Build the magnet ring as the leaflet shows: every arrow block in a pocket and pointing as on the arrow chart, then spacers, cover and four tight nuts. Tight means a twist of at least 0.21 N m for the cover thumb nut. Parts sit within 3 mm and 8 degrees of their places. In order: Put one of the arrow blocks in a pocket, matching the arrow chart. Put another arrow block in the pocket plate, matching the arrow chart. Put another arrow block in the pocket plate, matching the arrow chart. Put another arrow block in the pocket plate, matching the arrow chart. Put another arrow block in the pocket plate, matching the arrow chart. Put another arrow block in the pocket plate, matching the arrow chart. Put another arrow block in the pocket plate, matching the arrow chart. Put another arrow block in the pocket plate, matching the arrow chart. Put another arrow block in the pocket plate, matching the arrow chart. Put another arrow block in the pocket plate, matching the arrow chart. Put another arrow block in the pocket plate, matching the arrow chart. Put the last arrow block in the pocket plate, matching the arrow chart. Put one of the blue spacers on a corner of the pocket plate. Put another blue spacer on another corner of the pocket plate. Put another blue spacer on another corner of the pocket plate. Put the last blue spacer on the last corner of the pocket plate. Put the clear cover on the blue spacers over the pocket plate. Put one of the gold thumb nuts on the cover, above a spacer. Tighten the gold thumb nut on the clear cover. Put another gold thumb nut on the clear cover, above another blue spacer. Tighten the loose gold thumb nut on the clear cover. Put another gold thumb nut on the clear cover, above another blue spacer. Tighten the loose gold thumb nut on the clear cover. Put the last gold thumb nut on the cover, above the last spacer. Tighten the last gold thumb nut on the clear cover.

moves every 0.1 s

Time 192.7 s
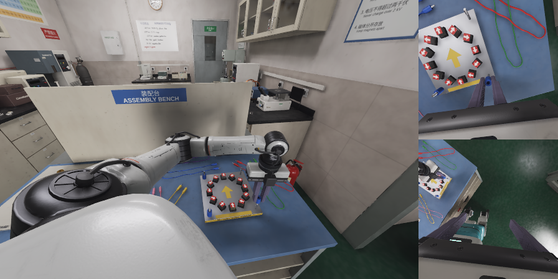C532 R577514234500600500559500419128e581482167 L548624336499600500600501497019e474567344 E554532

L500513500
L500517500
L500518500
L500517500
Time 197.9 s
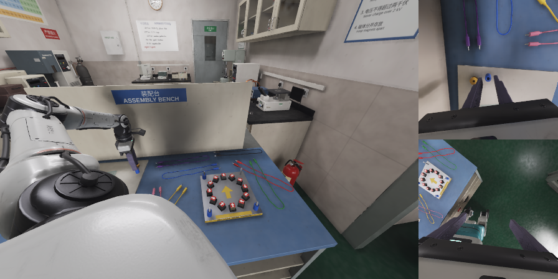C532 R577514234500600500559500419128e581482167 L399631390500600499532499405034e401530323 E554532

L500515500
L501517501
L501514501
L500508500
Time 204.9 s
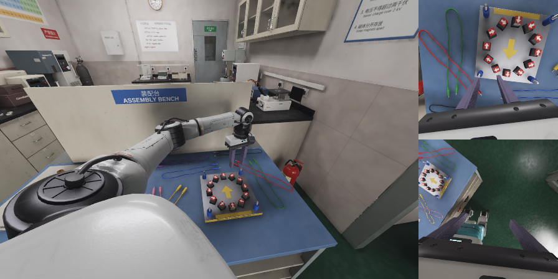C532 R577514234500600500559500419128e581481167 L531621383500600501409500458051e467557349 E554532

L444494492499481500500
L440499492499480500500
L439500491499479500500
L440500491499479501500
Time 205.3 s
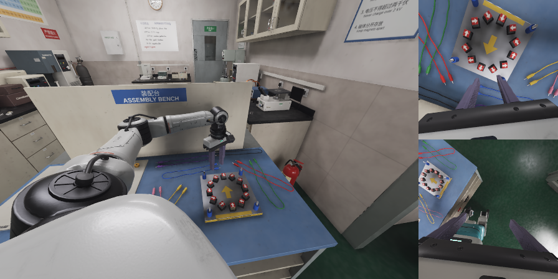C532 R577514234500600500559500419128e581482167 L505619380500600501427500432051e440553347 E554532

L440501491499479501500
L439501491499480500500
L439500491499480500500
L440500491499479500500
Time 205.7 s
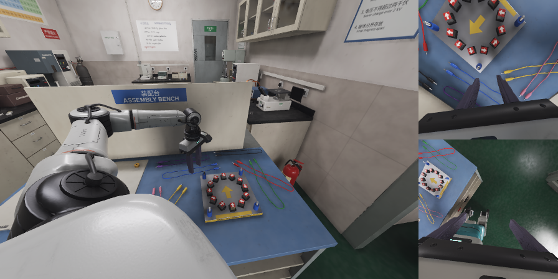C532 R577514234500600500559500419128e581482167 L478620376500600500451500413051e418541338 E554532

L440500492499479500500
L440500492499480500500
L440500491499480500500e473470468
L440499491499480500500e477475468
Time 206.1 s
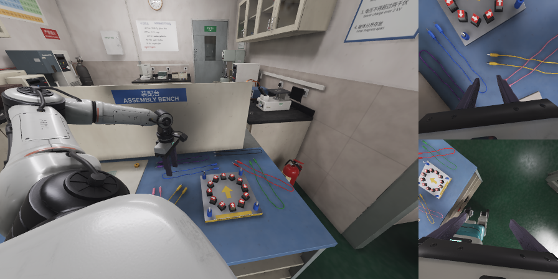C532 R577514234500600500559500419128e581482167 L451620372500600500481500402051e403526325 E554532

L440500492500480500500e481476468
L440500492500480501500e484481470
L440500491500480501500
L440500492500480500500
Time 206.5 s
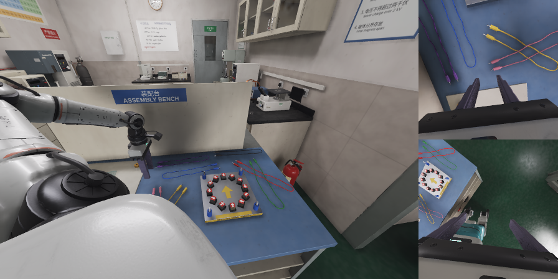C532 R577514234500600500559500419128e581482167 L425620368500600500512500401051e396517311 E554532

L439500492500480500500
L440499492500479501500
L440499492500480501500e492499481
L440500492500480500500e491505483
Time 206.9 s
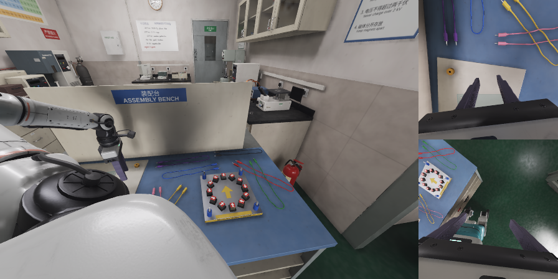C532 R577514234500600500559500419128e581482167 L401619365500600500539500408051e392514301 E554532

L440500491500480500500
L440500491500480501500
L440500491500480501500
L440500492500480501500
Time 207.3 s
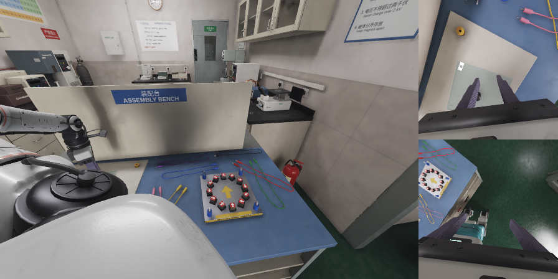C532 R577514234500600500559500419128e581482167 L371620360501600500568500427051e389517296 E554532

L442500492500480501500
L446502493500481501500
L458511494500486501500
L472519496500491501500
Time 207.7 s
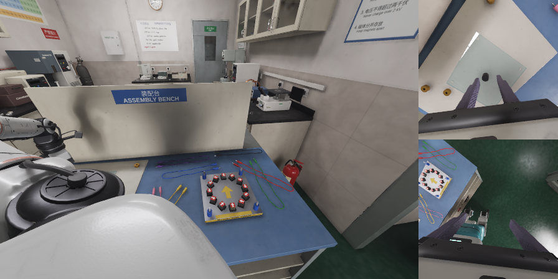C532 R577514234500600500559500419128e581482167 L350623357501600500584499446051e388525298 E554532

L486519499500495501500
L495515500
L499508500
hold
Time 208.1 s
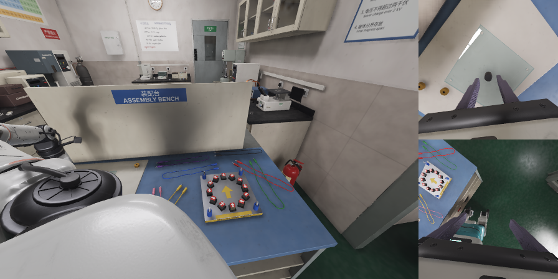C532 R577514234500600500559500419128e581482167 L348628357500600500586500448051e387531301 E554532

hold
hold
L500505501
L501511501
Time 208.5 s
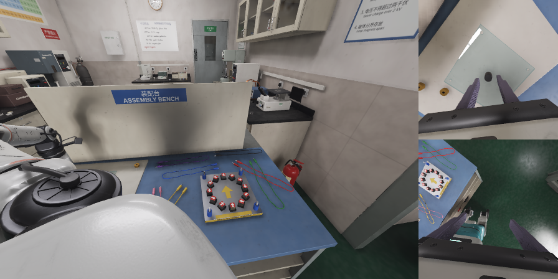C532 R577514234500600500559500419128e581482167 L348630357500600500586500448051e387531301 E554532

L501517501
L500519501
L500516501
L500511500
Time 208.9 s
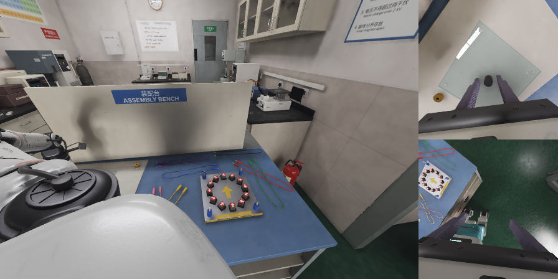C532 R577514234500600500559500419128e581482167 L348637358500600500586500448051e388536303 E554532

L500505500
hold
hold
L500500500500501500460
L500500500500501500460
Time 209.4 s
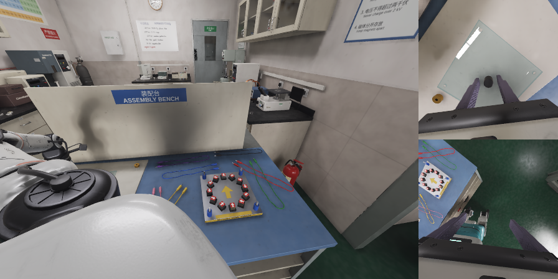C532 R577514234500600500559500419128e581482167 L348638358500600500585500448051e388537303 E554532

L500500500500500500460
hold
hold
hold
L500500500500500500460
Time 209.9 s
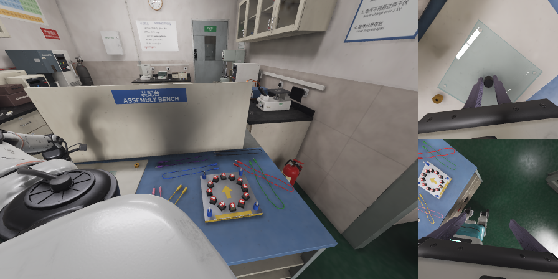C532 R577514234500600500559500419128e581482167 L348638358500600500585500448026e388537303 E554532

hold
hold
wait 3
L500492500e498497495
L500482500
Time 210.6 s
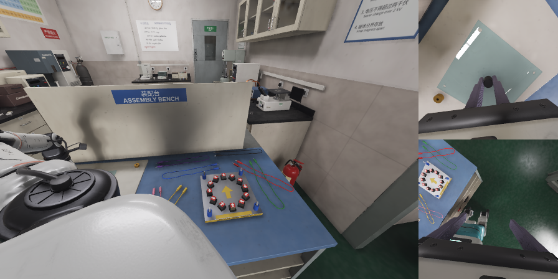C532 R577514234500600500559500419128e581482167 L349636358500600500585500448026e388537302 E554532

L502469501
L507459503
L517461509
L527471515
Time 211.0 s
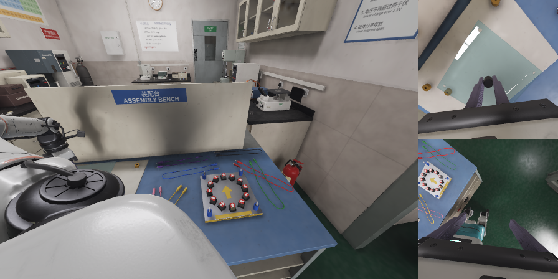C532 R577514234500600500559500419128e581482167 L354620361499600500585500448026e388526300 E554532

L534483519
L538492521500501499500
L539497522
L539499522500501500500
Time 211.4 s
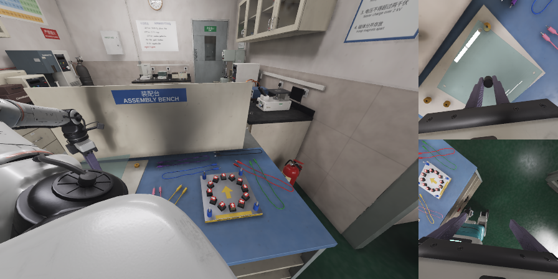C532 R577514234500600500559500419128e581482167 L370617370500600500585500447026e391520304 E554532

L539499522e507499514
L540499522
L540498521501501499500
L540498520
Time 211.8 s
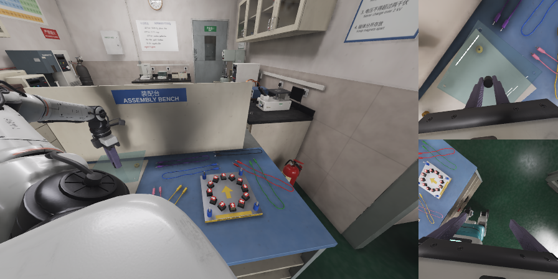C532 R577514234500600500559500419128e581482167 L388617380500600500584500446026e395519310 E554532

L541499518500501499500
L542499516
L542498514500501500500
L544498512
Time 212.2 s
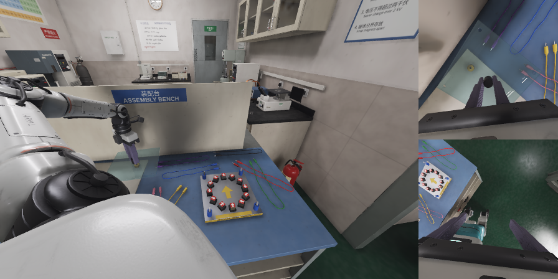C532 R577514234500600500559500419128e581482167 L406617386499600499584500445026e399520317 E554532

L544499509501501499500e506507511
L544499508
L545498506500501499500
L545499503
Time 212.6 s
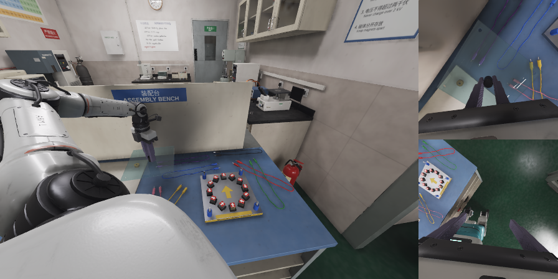C532 R577514234500600500559500419128e581481167 L426617390500600500583500444026e403522323 E554532

L545499502500501500500
L545499501
L545499499500501499500
L545499497500501499500
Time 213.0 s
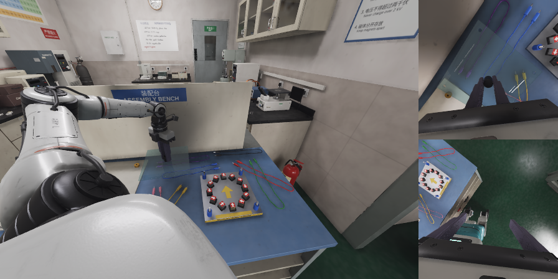C532 R577514234500600500559500419128e581481167 L446617390500600500582500443026e407527329 E554532

L545499495
L544499492500501499500
L544498489500502499500
L543498487
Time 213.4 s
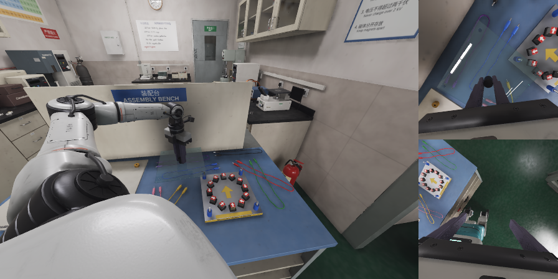C532 R577514234500600500559500419128e581481167 L463617387500600500582500442026e412534334 E554532

L542499485
L542499482500501500500
L541499480
L540499479
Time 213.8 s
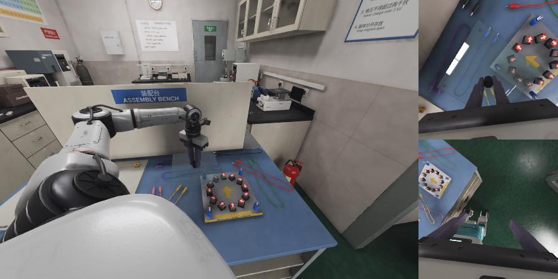C532 R577514234500600500559500419128e581481167 L484617378500600500581500441026e419542339 E554532

L539498478500501499500
L539499477e522516510
L539499477e525515510
L540499477499501500500
